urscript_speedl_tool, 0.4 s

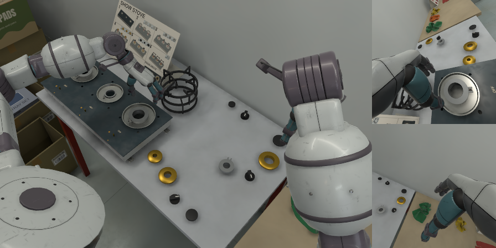R 286 601 486, 0 100 0, 77 0 63, 119, tips 21 -14 152, 30 130 154, 6 130 155. L -162 1014 956, 1 100 0, -94 1 35, 83, tips 22 -6 153, 30 -109 155, 6 -110 155. Base. Camera 1183, 1 78 62, 100 -1 0

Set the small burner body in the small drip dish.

speedl(in_tool([0.000, 0.000, 0.000, 0.00, 0.00, 0.00]), a=5) # right
rq_move(0) # right
set_thumb([0.000, 0.000, 0.000]) # right
set_index([0.000, 0.000, 0.000]) # right
set_middle([0.000, 0.000, 0.000]) # right
speedl(in_tool([0.074, -0.265, 0.019, 0.01, -0.01, 0.34]), a=5) # left
rq_move(76) # left
set_thumb([0.000, 0.000, 0.000]) # left
set_index([0.000, 0.000, 0.000]) # left
set_middle([0.000, 0.000, 0.000]) # left
set_base([0.000, 0.000, 0.000])
